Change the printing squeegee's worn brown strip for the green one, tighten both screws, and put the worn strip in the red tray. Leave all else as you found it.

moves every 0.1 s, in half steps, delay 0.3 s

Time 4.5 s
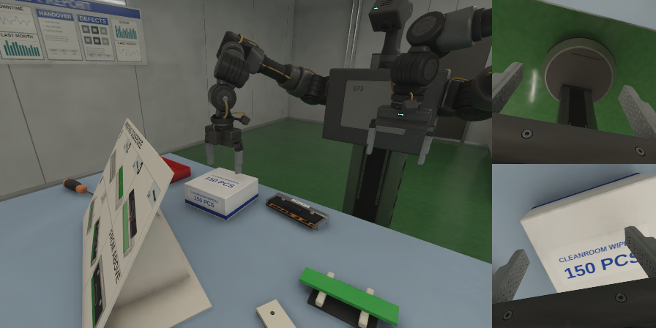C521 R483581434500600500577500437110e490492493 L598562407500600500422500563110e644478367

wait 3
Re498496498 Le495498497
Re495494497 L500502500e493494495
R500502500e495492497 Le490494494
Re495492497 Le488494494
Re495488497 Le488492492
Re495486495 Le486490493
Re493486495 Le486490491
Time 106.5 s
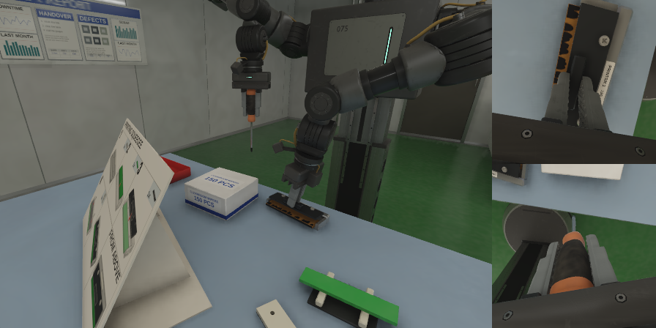C521 R505542451501600500404501529029e467441488 L534593403485598516572500569012e593497367

L491492488e496488501
L481486472e494482501
L463492447e486486509
L448504428500502500500
L445512422
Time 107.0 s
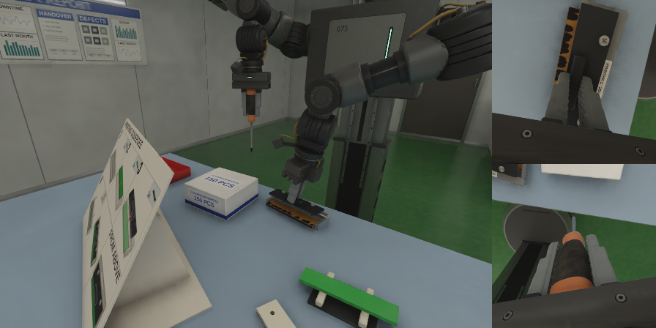C521 R505542451501600500404501529029e467441488 L533590401485598516572500569012e592494367

L451516429500500502500
L466518452
L482522473
L493528489
L497528497
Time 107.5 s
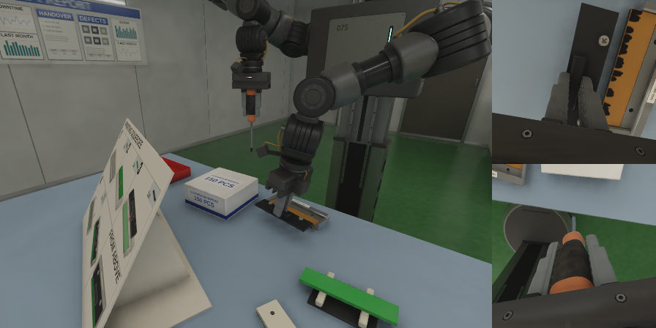C521 R505542451501600500404501529029e467441487 L520593384485597517573499568012e586496373

L500528500
L500524502
L500514502
hold
L502500500
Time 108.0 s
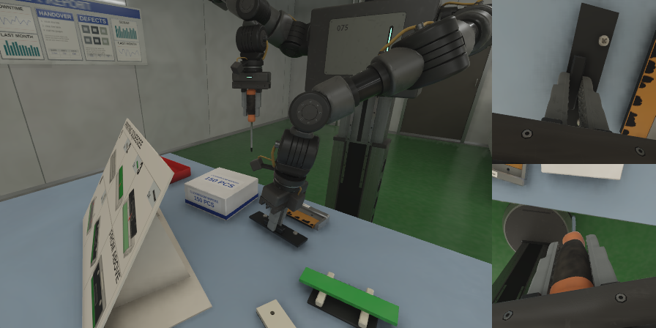C521 R505542451501600500404501529029e467441487 L519600382484597517573500568012e584502376

hold
hold
L500500500500500500518
hold
hold
hold
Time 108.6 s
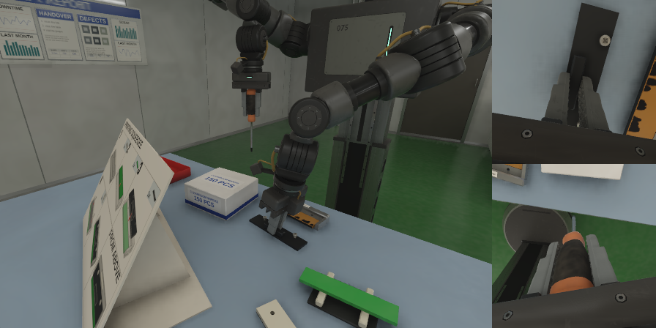C521 R505542451501600500404501529029e467441488 L519601382485597516573500568012e584502377

hold
hold
L502490502
L505472503
L517460511501500496500
L537458526502500491500
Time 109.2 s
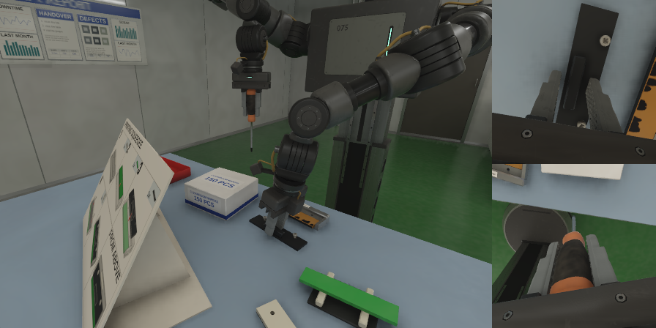C521 R505542451501600500404501529029e467441488 L519601382485597517573500568030e584502376

L556462540504500481500e508462482
L571468549505502470500e491466498
L568474548505502470500e493472504
L552480537505502478500
L532488521
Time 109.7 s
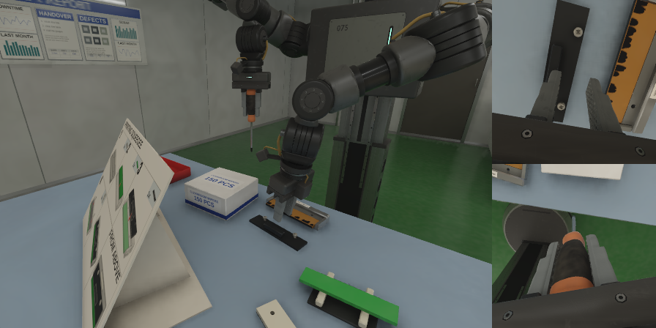C521 R505542451500600500404500529029e467441488 L528592388493598518573492568030e586493372

R502500500 L516496509501500496500
hold
hold
hold
L489514513500500500516
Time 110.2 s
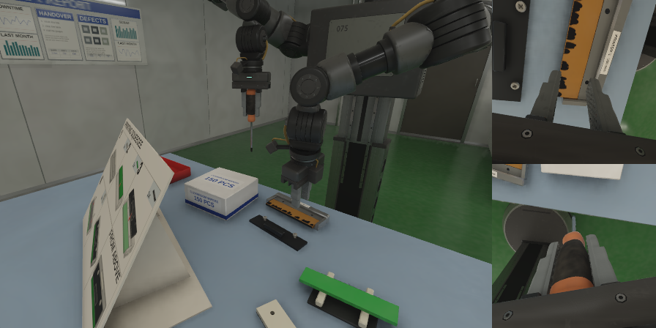C521 R505542451500600500404500529029e467441488 L537588395506598521571481567030e587491371

L479528523
L470540531
L468544532500502500500
L477538526
L489528515500500500500
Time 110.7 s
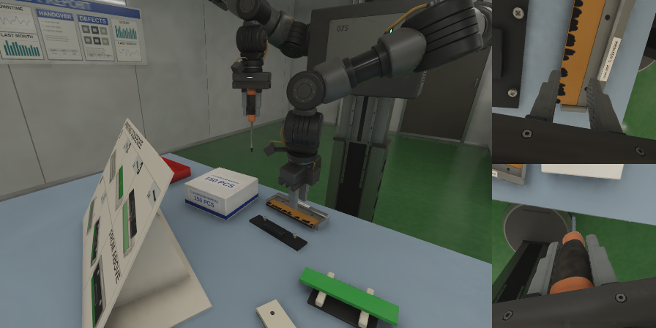C521 R505542451500600500404500529029e467441488 L534592398506598521571481567044e582495376

L497522503
L498520500
L495512495
L488504491
L485504487
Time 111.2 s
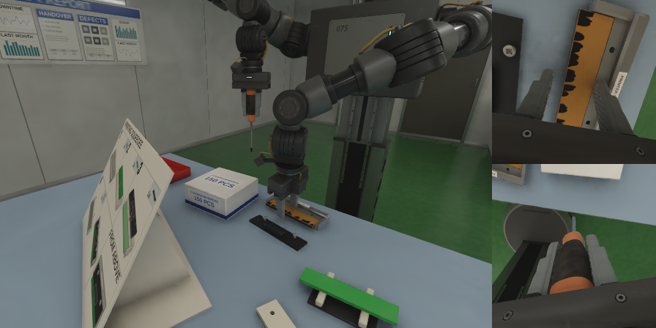C521 R505542451501600500404501529029e467441488 L530600402507598521572481567046e578501382

L485504487
L490504490
hold
hold
hold
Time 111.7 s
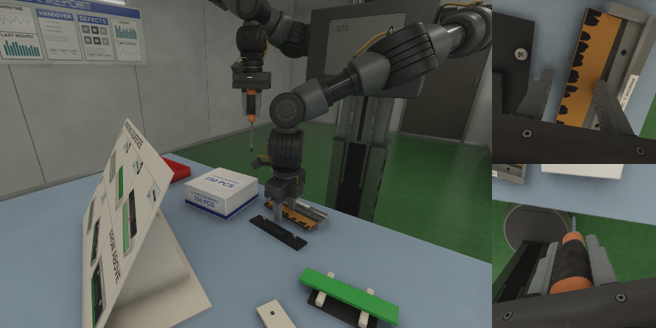C521 R505542451500600500404500529029e467441488 L528601400507597521572480567047e576502386

L500496500498502502500
L502488500500504502500
L510492498500510500500
L514500499500514500500
L512510499500510500500
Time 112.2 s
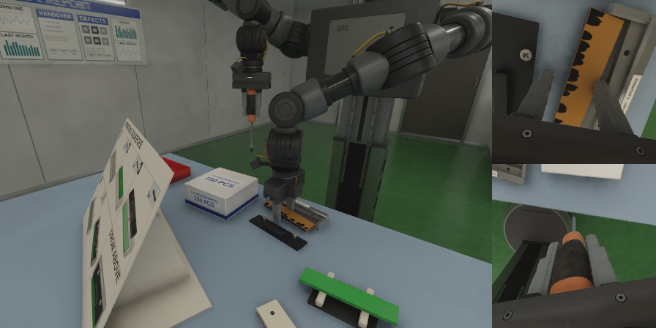C521 R505542451501600500404501529029e467441488 L528600400507598521573481566046e577501385

L504512499
L500510500
hold
hold
hold
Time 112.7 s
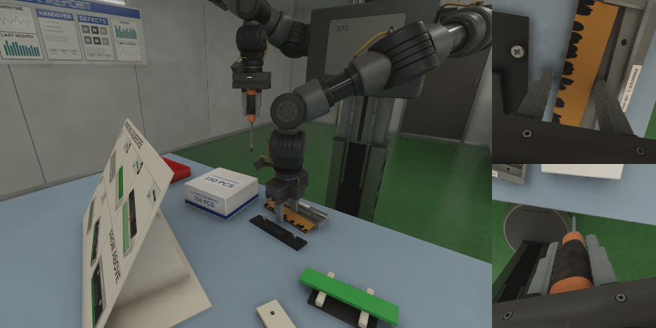C521 R505542451501600500404501529029e467441488 L529602399508598521577480561046e577501385

L500500500500502500460
L500500500500502500460
L500500500500500500460
L500500500500500500490
L502492500500500500490
L502476498500500500490
